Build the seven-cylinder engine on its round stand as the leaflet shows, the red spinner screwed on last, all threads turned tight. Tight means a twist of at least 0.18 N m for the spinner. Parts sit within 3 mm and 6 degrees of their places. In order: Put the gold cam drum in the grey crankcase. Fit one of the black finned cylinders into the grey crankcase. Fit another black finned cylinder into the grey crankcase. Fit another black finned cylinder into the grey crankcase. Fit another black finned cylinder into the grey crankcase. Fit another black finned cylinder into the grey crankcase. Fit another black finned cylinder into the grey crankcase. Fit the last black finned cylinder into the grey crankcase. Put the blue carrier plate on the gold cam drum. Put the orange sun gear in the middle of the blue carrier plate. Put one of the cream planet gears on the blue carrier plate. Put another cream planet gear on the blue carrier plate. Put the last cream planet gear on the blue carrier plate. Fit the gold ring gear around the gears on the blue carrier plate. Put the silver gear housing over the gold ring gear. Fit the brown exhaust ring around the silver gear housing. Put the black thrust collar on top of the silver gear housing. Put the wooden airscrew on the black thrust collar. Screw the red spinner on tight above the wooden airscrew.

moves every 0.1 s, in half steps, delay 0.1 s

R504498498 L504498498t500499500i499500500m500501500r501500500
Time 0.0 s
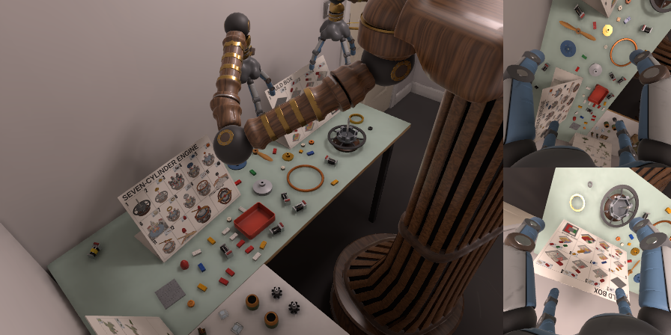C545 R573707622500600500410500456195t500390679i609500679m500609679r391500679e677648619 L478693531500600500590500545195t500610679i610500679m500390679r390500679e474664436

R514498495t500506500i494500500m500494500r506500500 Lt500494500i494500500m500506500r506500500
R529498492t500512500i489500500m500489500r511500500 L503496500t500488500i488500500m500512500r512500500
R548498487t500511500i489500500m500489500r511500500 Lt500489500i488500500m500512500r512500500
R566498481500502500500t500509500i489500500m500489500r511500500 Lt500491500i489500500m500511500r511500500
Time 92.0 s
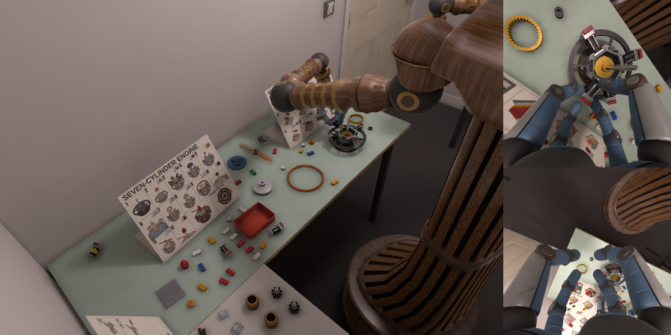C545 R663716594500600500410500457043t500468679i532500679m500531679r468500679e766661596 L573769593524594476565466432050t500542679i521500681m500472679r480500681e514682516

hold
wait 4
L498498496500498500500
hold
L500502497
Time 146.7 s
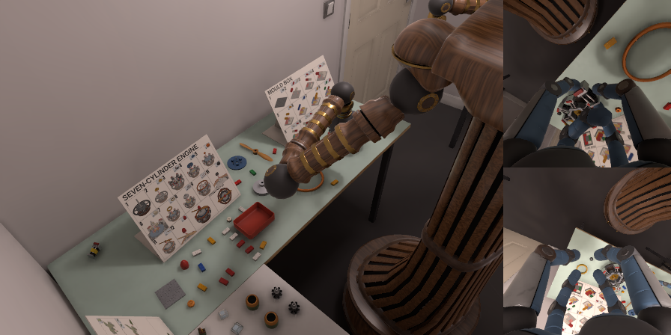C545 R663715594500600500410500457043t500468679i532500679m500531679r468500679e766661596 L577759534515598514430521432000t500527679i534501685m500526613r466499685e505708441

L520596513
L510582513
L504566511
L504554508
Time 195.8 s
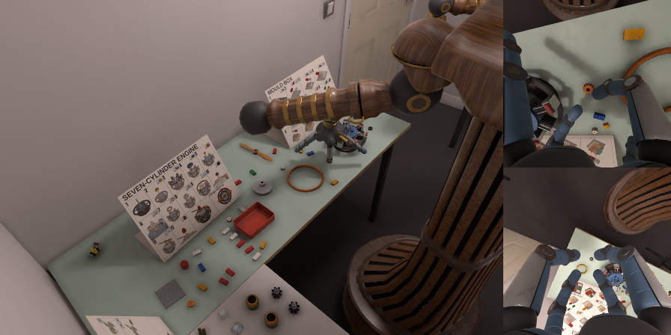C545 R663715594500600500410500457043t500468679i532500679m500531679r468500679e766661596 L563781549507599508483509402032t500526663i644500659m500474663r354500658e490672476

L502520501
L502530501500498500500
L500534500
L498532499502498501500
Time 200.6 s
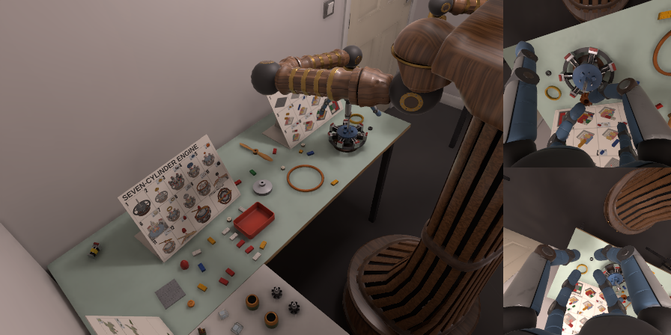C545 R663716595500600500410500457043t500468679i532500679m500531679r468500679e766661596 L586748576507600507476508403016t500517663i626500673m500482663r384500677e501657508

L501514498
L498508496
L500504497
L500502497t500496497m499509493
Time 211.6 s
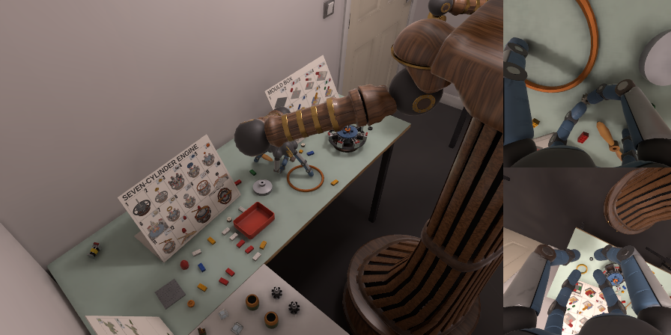C545 R663715594500600500410500457043t500468679i532500679m500531679r468500679e766662596 L510792542500600500457500410010t500514663i630500669m500485663r370500669e486673453

L501488498i492500505r508500504e497486508
L500480500i491500505r508500504e497484508
L501476498i492500504r508500504
L501466498500502500500
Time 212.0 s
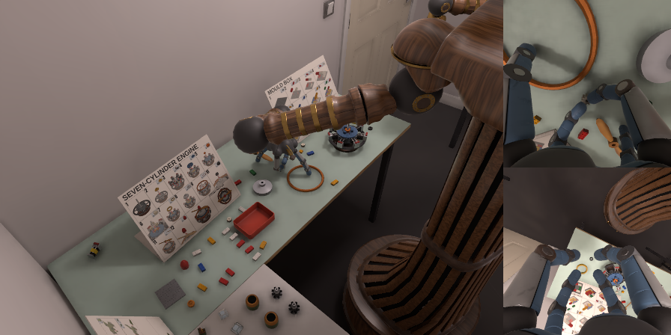C545 R663715594500600500410500457043t500468679i532500679m500531679r468500679e766661596 L510790542500600500457500410010t500514663i621500675m500485663r379500674e486671453

L503452500500504500500
L513434503500506500500
L528416509500510500500t500495496i498500501e489450514
L549408518498516499500e491448531
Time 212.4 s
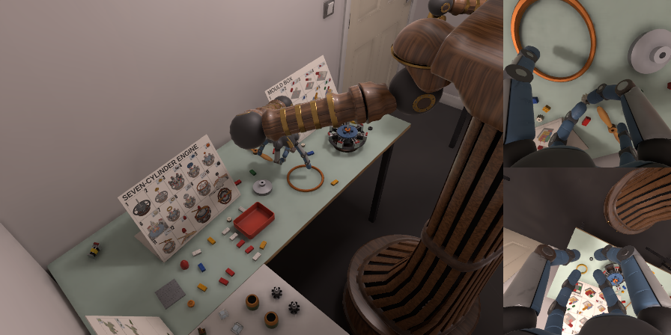C545 R663715594500600500410500457043t500468679i532500679m500531679r468500679e766661596 L513775543499600500453500412010t500514663i617500677m500485663r384500677e484662453

L570408527498522499500e494450546
L588418534498524499500e499458563
L600430538498526499500e505472575
L608440541500526500500e512480588
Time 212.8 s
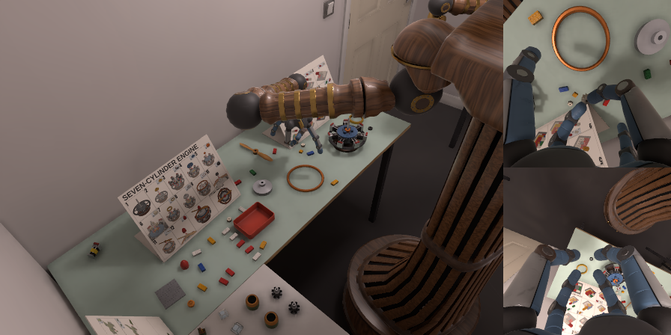C545 R663715594500600500410500457043t500468679i532500679m500531679r468500679e766661596 L531757551499600500438500422010t500514663i616500677m500485663r384500677e483652465

L612450542500528500500e519484599
L615458542498528499500e525492604
L616466543498528499500e533498607
L618476544501528498500e542502609
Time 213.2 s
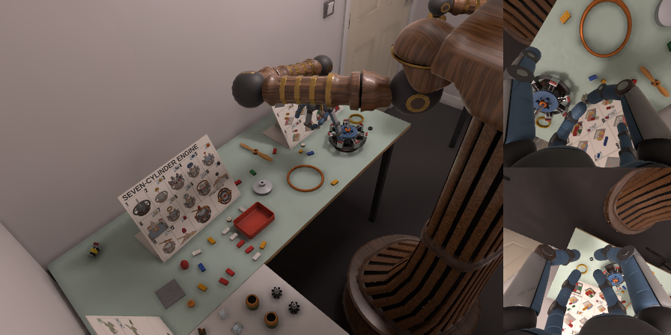C545 R663716594500600500410500457043t500468679i532500679m500531679r468500679e766661596 L553748559499600499425499434010t500514663i616500677m500485663r384500677e487650481

L618486544501528498500e552508612
L613508540500526500500e555522604
L601532536501522498500e558534591
L577552528501516498500e549542567
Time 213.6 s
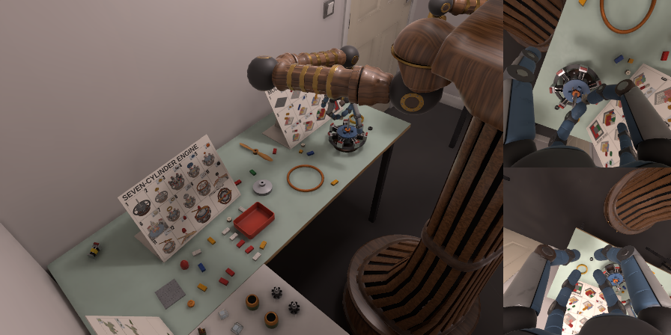C545 R663716595500600500410500457043t500468679i532500679m500531679r468500679e766661596 L579748569499600499413499451010t500514663i616500677m500485663r384500677e497651505

L549566515501512498500e538544542
L525568507501510498500
L509560502501508498500
L501544498
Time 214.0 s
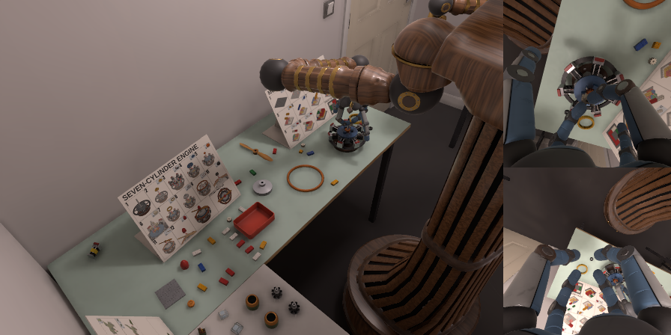C545 R663716594500600500410500457043t500468679i532500679m500531679r468500679e766661596 L589762573499600499409499460010t500514663i616500677m500485663r384500677e507660516

L500528497
L500516497503500500500
L500508497
L500504497
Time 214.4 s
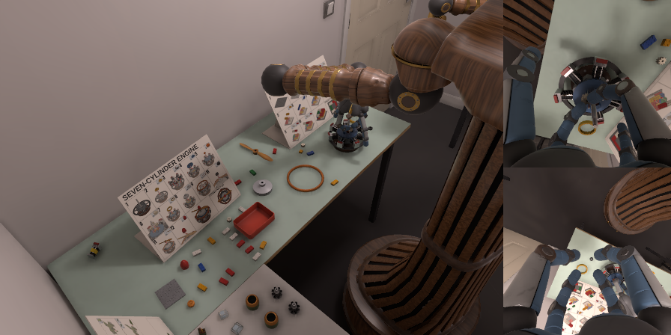C545 R663716594500600500410500457043t500468679i532500679m500531679r468500679e766661596 L589768573500600500408499461010t500514663i616500677m500485663r384500677e508665516

hold
hold
hold
L497500498502502501500
L496502499
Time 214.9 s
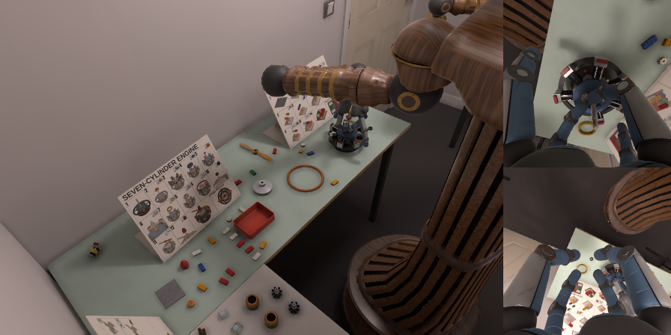C545 R663716594500600500410500457043t500468679i532500679m500531679r468500679e766661596 L589768573500600500408500461010t500514663i616500677m500485663r384500677e508665516

L497504498502502501500
L498506496
L500508497
L500510497
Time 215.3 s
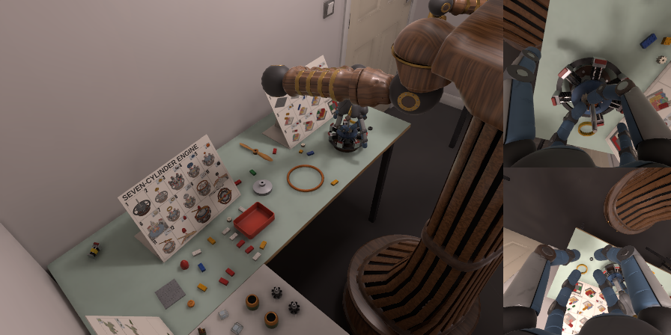C545 R663716594500600500410500457043t500468679i532500679m500531679r468500679e766661596 L588770573499600501408499462010t500514663i616500677m500485663r384500677e508666516

L500510497
L500508497
L500506497
hold
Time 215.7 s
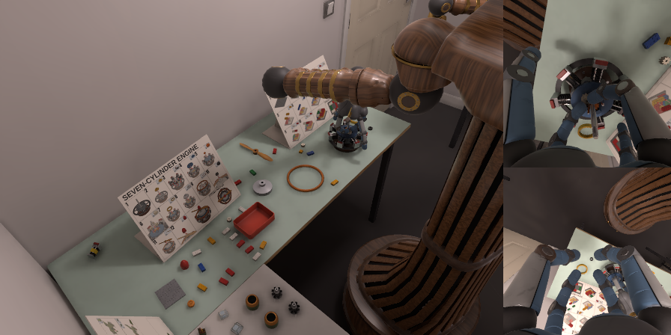C545 R663716594500600500410500457043t500468679i532500679m500531679r468500679e766661596 L588772573499600501408499462010t500514663i616500677m500485663r384500677e508667516

hold
hold
Lt500496497m501506496
Lt500499499m500502499
Lt500501500m500499500
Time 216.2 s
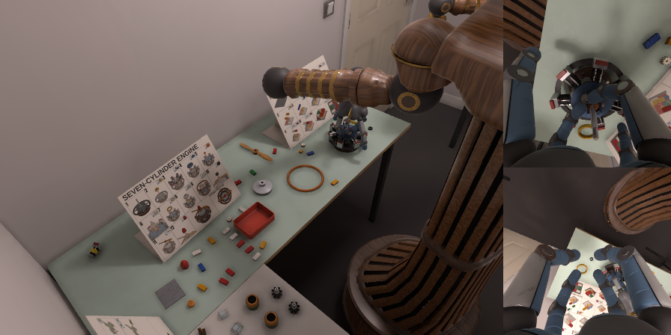C545 R663716594500600500410500457043t500468679i532500679m500531679r468500679e766661596 L588772573499600501408499462010t500514663i616500677m500485663r384500677e509667516

Lt500502500m500498500
Lt500503500m500497500
Lt500503500m500497500
Lt500506500i506500497m500494500r495500497
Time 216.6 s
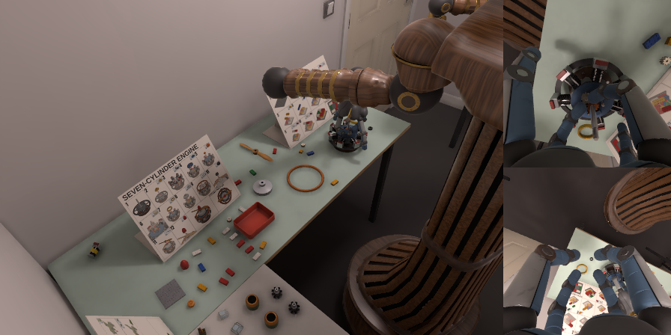C545 R663716594500600500410500457043t500468679i532500679m500531679r468500679e766661596 L588772573499600501408499462013t500516663i616500677m500484662r384500677e509667516

Lt500506500i517500491m500492500r484500492
Li520500489m500495501r483500491
Li519500488r480500487
Li513500490r485500489
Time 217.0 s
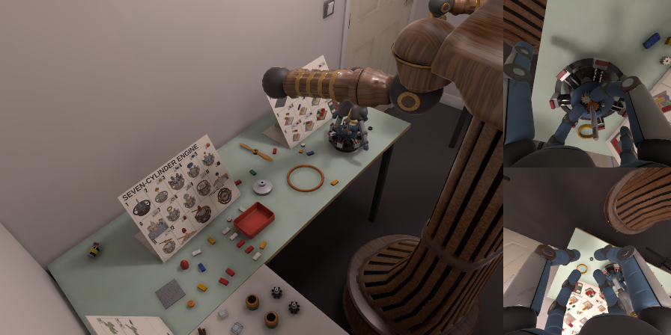C545 R663716594500600500410500457043t500468679i532500679m500531679r468500679e766661596 L588772573499600501408499462026t500523663i633500668m500477662r369500669e509667516

Li509500492r488500491
Li507500494r493500494
Li505500496
hold
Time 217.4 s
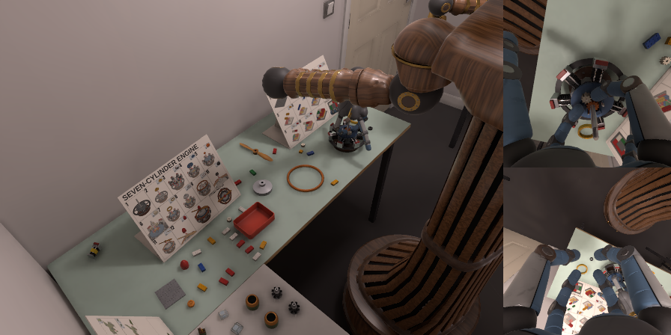C545 R663716594500600500410500457043t500468679i532500679m500531679r468500679e766661596 L588772573499600501408499462026t500523663i643500660m500477663r355500658e509667516

L500498497r497500497
L500484497r497500497e499486504
L500466497r497500497
L500446497
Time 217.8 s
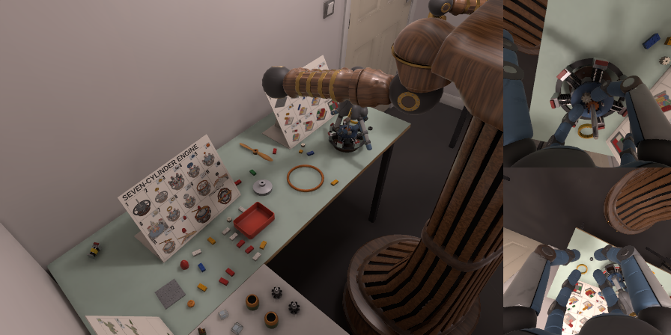C545 R663716594500600500410500457043t500468679i532500679m500531679r468500679e766661596 L588771573499600501408499462027t500523663i646500658m500477663r359500662e508666516

L498434496r497500497
L498428499498500499500r493500494e490462500
L498432499e492460501
L500442497498500499500e494468501
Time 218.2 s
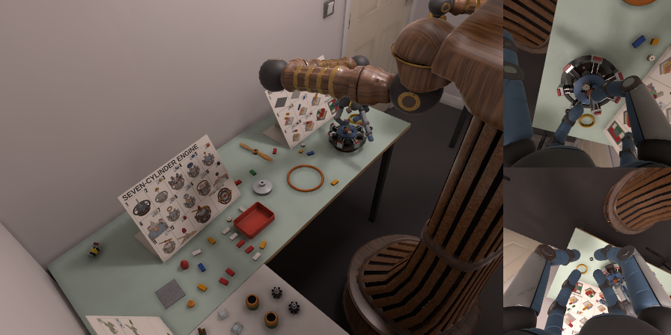C545 R663716594500600500410500457043t500468679i532500679m500531679r468500679e766661596 L588757573499600501408499462027t500523663i646500658m500477663r361500663e506659516

L500454497e494476498
L500468497498500499500r499500499e497484500
L500480497e497488500
L500490497
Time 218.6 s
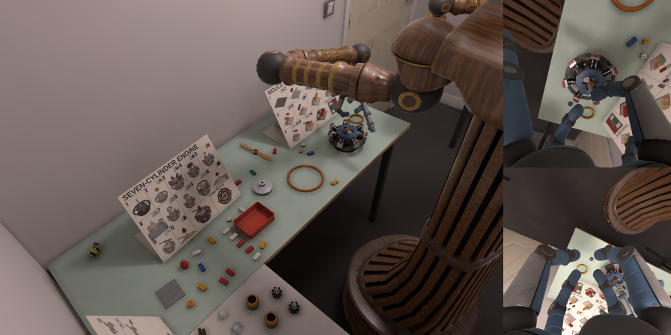C545 R663716594500600500410500457043t500468679i532500679m500531679r468500679e766661596 L588747573500600500408500462027t500523663i646500658m500477663r354500658e505652516

L498494499
hold
hold
hold
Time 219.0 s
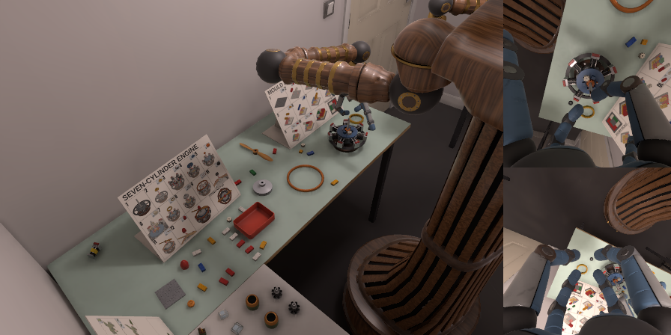C545 R663716594500600500410500457043t500468679i532500679m500531679r468500679e766661596 L588746573500600500408500462027t500523663i646500658m500477663r354500658e505651516

Lt500497501i495500504m500501502r505500504
Lt500486504i477499517m500498511r527499520
Lt500466504i430497533m500495520r571497533
Lt500457498i403495528m499495521r597497528
Lt500461491i409496516m499496514r589497514
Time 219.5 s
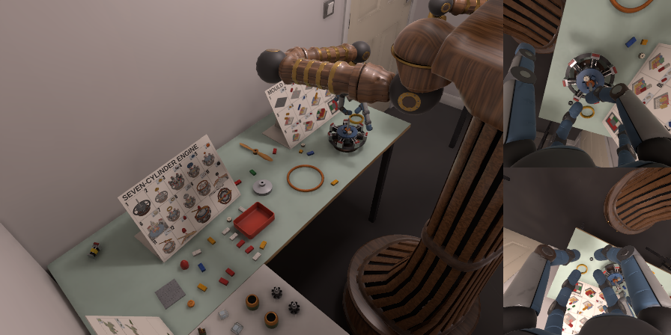C545 R663716594500600500410500457043t500468679i532500679m500531679r468500679e766661596 L588746573500600500408500462010t500501669i609498682m500472679r394499683e505652516

Lt500478490i443498502m499498506
Lt500494497m500504501
Lt500502502i490500497m500505498r509500498
Lt500509507i490501490m500509489r515501488
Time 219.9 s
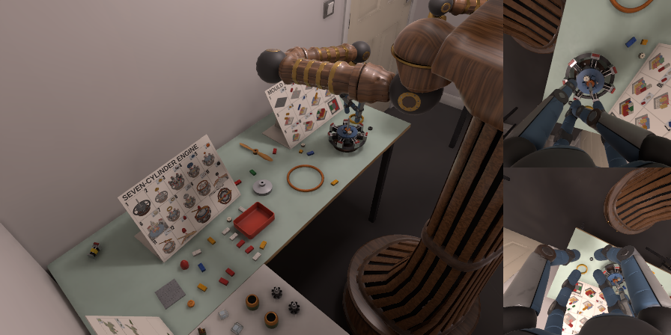C545 R663716594500600500410500457043t500468679i532500679m500531679r468500679e766661596 L588746573500600500408500462000t500475663i535495691m499467689r466496690e505651516

Lt500513509i493503470m501506470r507503471
Lt500525516i498504451m501501452r497503451
Lt500520513i511504453m501496451r488502458
Lt500519512i513502471m501500466r488501475
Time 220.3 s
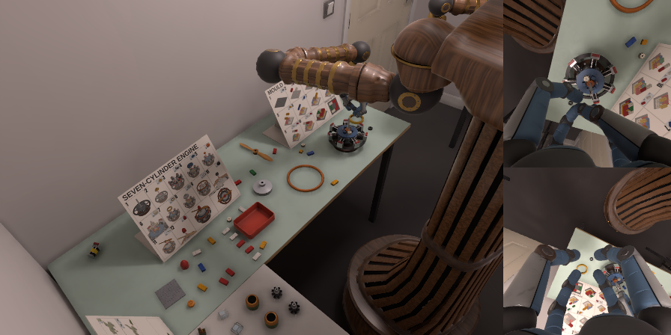C545 R663716594500600500410500457043t500468679i532500679m500531679r468500679e766661596 L588746573500600500408500462000t500488672i522499652m499471658r477499651e505651516

Lt500505502m500493490
Lt500504501i504500497m500495496r496500496
Lt500503502m500498496r498500495
L490500497500504500500
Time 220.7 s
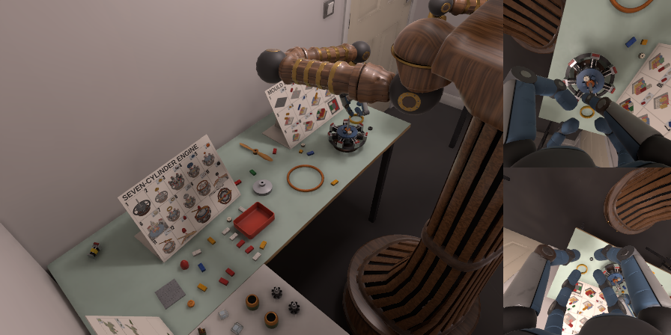C545 R663716594500600500410500457043t500468679i532500679m500531679r468500679e766661596 L588746573500600500408500462014t500499678i534500633m500466634r467500635e505651516

L474506497502510501500m500500499r499500498
L456512501503520502500
L442518503502532504500
L428520504503544505500
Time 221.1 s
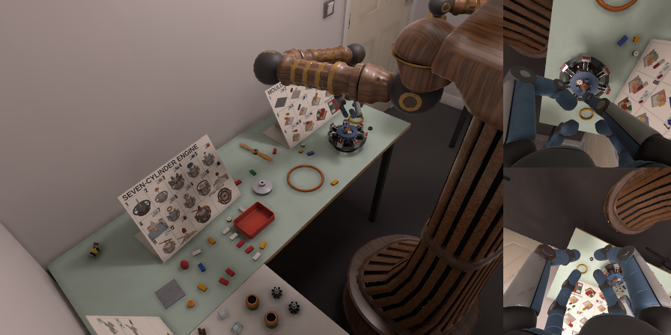C545 R663716594500600500410500457043t500468679i532500679m500531679r468500679e766661596 L581748574499600501404499473015t500500679i534500632m500465632r466500632e502651513

L419524503505554507500e476478466
L414526503507564508500
L408526504508572506500
L405528504509574505500
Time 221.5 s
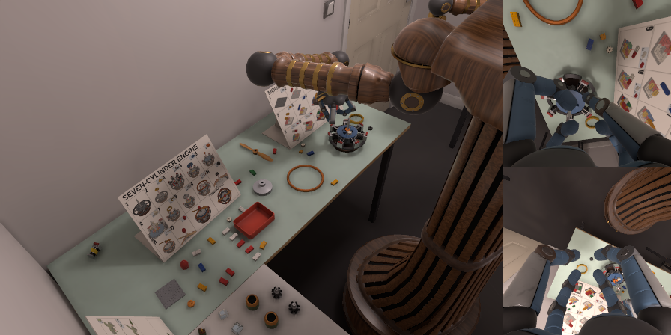C545 R663716594500600500410500457043t500468679i532500679m500531679r468500679e766661596 L563754575495600506402494517015t500500679i534500632m500465632r466500632e497647505

L408532504511570506500e474486449
L416534503509562505500e479492456
L429536503509552502500e482498461
L445540502507540501500e488512470
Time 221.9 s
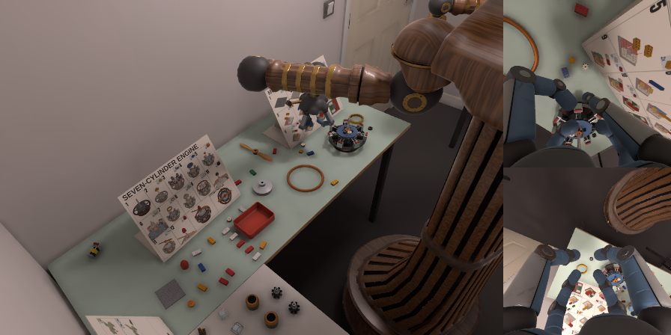C545 R663715594500600500410500457043t500468679i532500679m500531679r468500679e766661596 L544761577497599514422489562015t500500679i534500632m500465632r466500632e491644493

L463540502504528501500e494520482
L480536500504516501500e499522494
L492526497
L500516497
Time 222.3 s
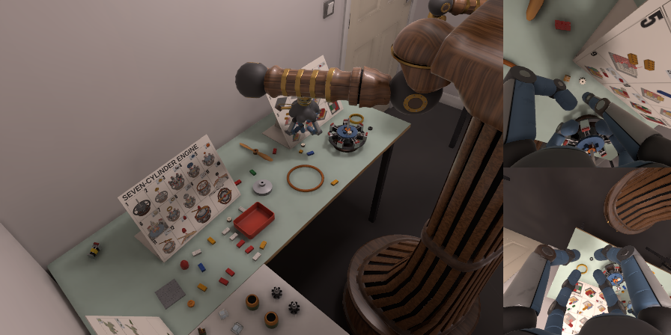C545 R663715594500600500410500457043t500468679i532500679m500531679r468500679e766661596 L537770578500598517436487575015t500500679i534500632m500465632r466500632e489647489

L501508498500500500500
hold
hold
hold
L501510498
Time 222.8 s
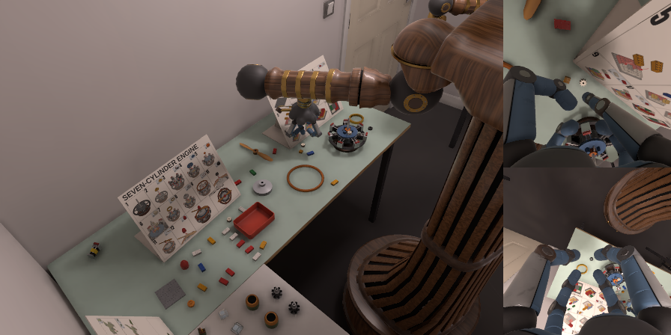C545 R663715594500600500410500457043t500468679i532500679m500531679r468500679e766661596 L537772578500598517436487575015t500500679i534500632m500465632r466500632e489649489

L501522498
L502534501
L502540501
L503540500502500501500
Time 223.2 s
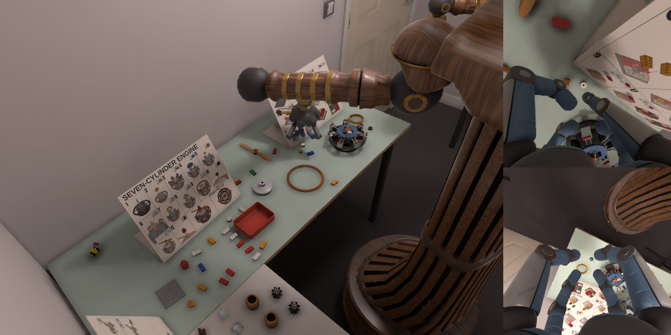C545 R663715594500600500410500457043t500468679i532500679m500531679r468500679e766661596 L537776578500599517436487575015t500500679i534500632m500465632r466500632e490652490

L501536498
L501532496
L500526497
L501516498
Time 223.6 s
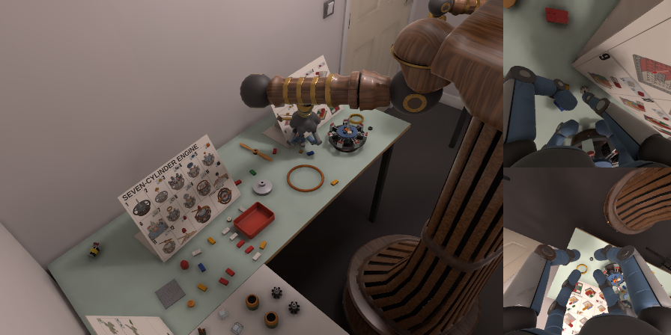C545 R663715594500600500410500457043t500468679i532500679m500531679r468500679e766661596 L537785579500598518436486575015t500500679i534500632m500465632r466500632e492659491

L501510498
Lt500501500
L500506497
hold
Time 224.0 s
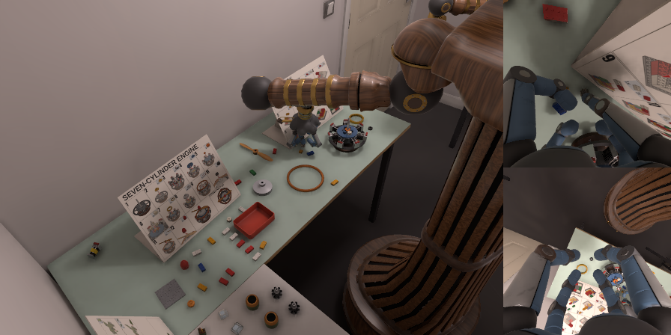C545 R663715594500600500410500457043t500468679i532500679m500531679r468500679e766661596 L537787579500598518436486575013t500498678i534500632m500465632r466500632e492661491

Lt500504502
hold
Lt500505503
hold
L507504495t500505503
L515504497t500506503e506502512
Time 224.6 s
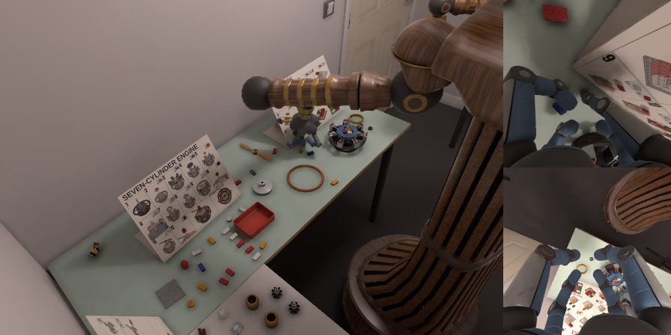C545 R663716594500600500410500457043t500468679i532500679m500531679r468500679e766662596 L537787579500598518436486575013t500498678i534500632m500465632r466500632e492661491

L525506497
L532506495
L536506493t500504502
L535508494
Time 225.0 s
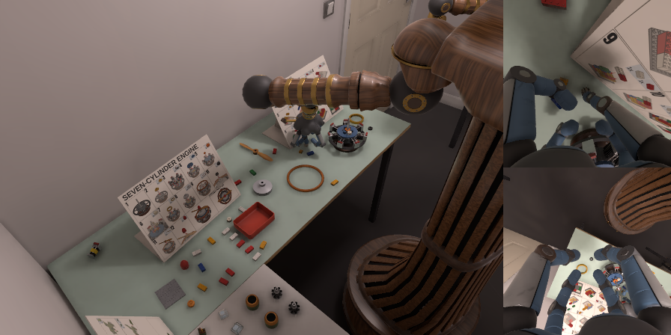C545 R663716594500600500410500457043t500468679i532500679m500531679r468500679e766661596 L542787578499598518436486575017t500502679i534500632m500465632r466500632e493661493

L531508493t500502501
L528508494
L519508495t500501501
L514508495t500500501
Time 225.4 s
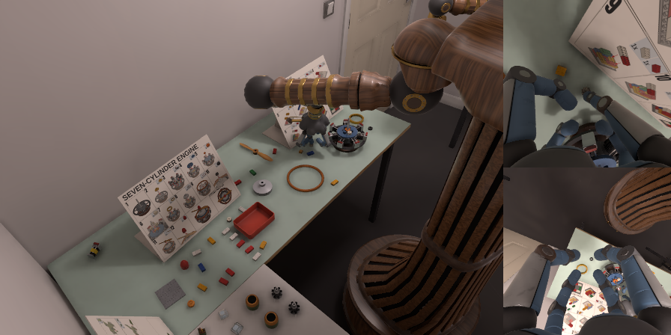C545 R663715594500600500410500457043t500468679i532500679m500531679r468500679e766661596 L548787578499598518436485575017t500502680i534500632m500465632r466500632e494662495

hold
L507508495
Lt500498499
Lt500497498
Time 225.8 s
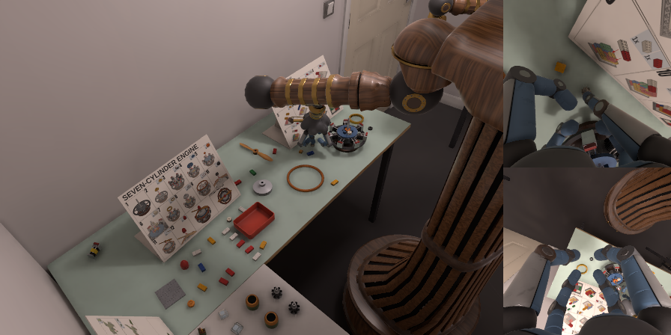C545 R663715594500600500410500457043t500468679i532500679m500531679r468500679e766661596 L549787578499598518436486575016t500501680i534500632m500465632r466500632e494663496

hold
Lt500506503
Lt500503501
Lt500504501
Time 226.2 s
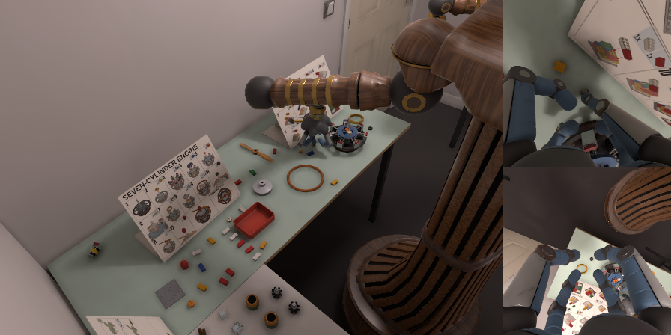C545 R663715594500600500410500457043t500468679i532500679m500531679r468500679e766661596 L550787578500598518436486575012t500497678i534500632m500465632r466500632e495663496

L500502497t500504501
L500486497t500505502
L500468497t500503501
L501448496498500499500t500500501
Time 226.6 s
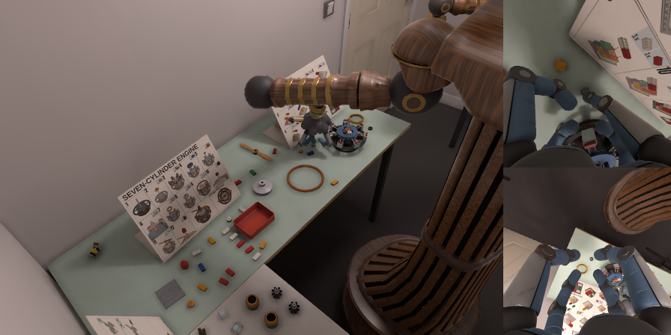C545 R663716595500600500410500457043t500468679i532500679m500531679r468500679e766661596 L550785578500598518436486575017t500502679i534500632m500465632r466500632e494662496

L507436491494500501500t500498500
L515434484486500499500e501446521
L523438477478500498500e508448532
L524446479480500500500e511458531
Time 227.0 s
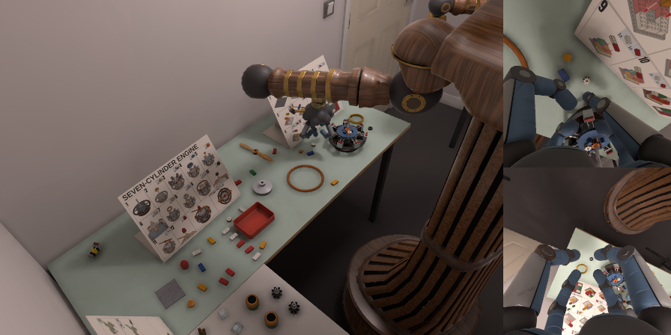C545 R663715594500600500410500457043t500468679i532500679m500531679r468500679e766661596 L552772575500599511436492576016t500500679i534500632m500465632r466500632e493653496

L520458480483500499500
L515472484488500499500
L509486489493500499500
L503494492
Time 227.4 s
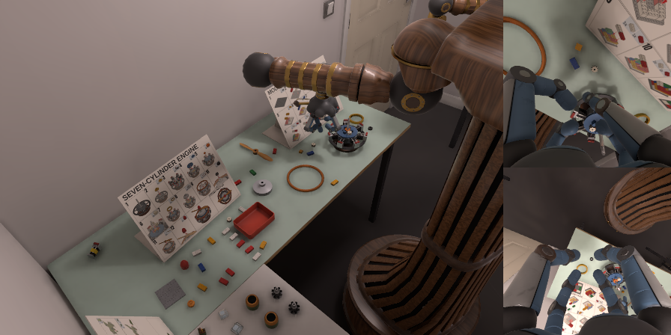C545 R663716595500600500410500457043t500468679i532500679m500531679r468500679e766661596 L556764571500600501435500576015t500500679i534500632m500465632r466500632e495646501

L504496495
hold
hold
hold
Lt500505502i502500506m500499505r498500506
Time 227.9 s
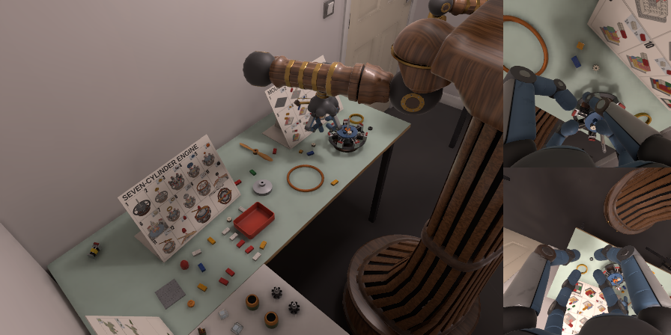C545 R663715594500600500410500457043t500468679i532500679m500531679r468500679e766661596 L557764571500600500435500576015t500500679i534500632m500465632r466500632e495645501

Lt500532510i520500530m500489525r480500530
Lt500571511i561500544m500460545r437500543
Lt500586503i598500524m500441541r407500528
Lt500578490m500442522r415500501
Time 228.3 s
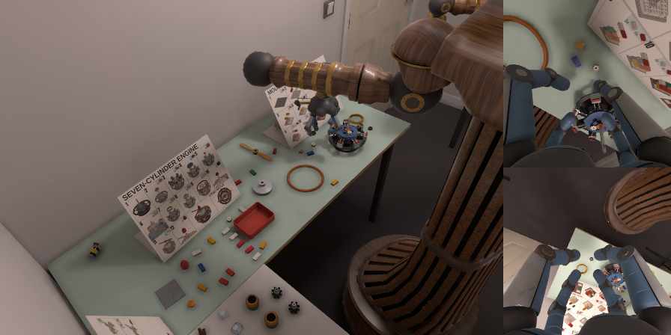C545 R663715594500600500410500457043t500468679i532500679m500531679r468500679e766662596 L557764571500600500435500576112t500564691i588500677m500432675r411500677e495645502

Li551500486r450500486
Li520500489m500479499r480500488
Li510500493m500490499r491500494
Lt500503499i508500494r493500495
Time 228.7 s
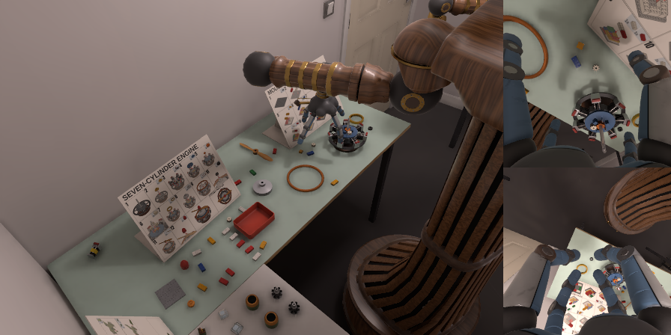C545 R663715594500600500410500457043t500468679i532500679m500531679r468500679e766662596 L557764571500600500435500576195t500609679i641500662m500393680r361500663e495645502

Lr494500495
Lt500500499
L500496497t500490500m500505500
L500488497t500487500m500511499
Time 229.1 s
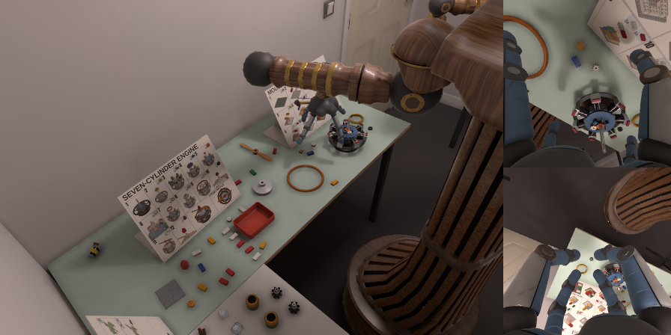C545 R663716594500600500410500457043t500468679i532500679m500531679r468500679e766662596 L557764571500600500435500576195t500610679i644500660m500391679r355500658e495645502

L498482496t500488500m500511499
L498476496t500492500m500510499
L500470497500498500500t500494500m500511500
L500466497t500496500m500512500
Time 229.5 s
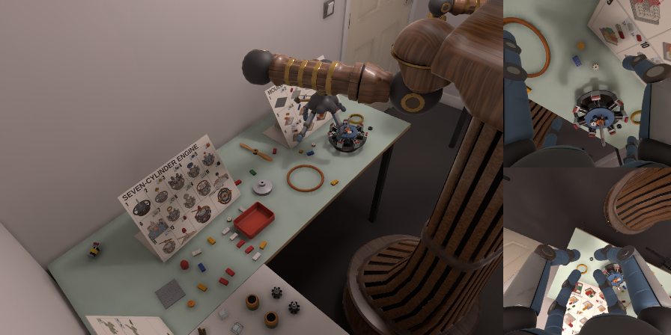C545 R663716594500600500410500457043t500468679i532500679m500531679r468500679e766662596 L556760571500600500435500576171t500595679i644500659m500404679r354500657e494643501

L500462497500498500500t500495500m500513500e497476498
Re495500503 L498456499500496500500t500493500m500512500e498470499
L498450499t500492500m500512500e500468497
L498444499498496499500t500492500m500512500e498470493
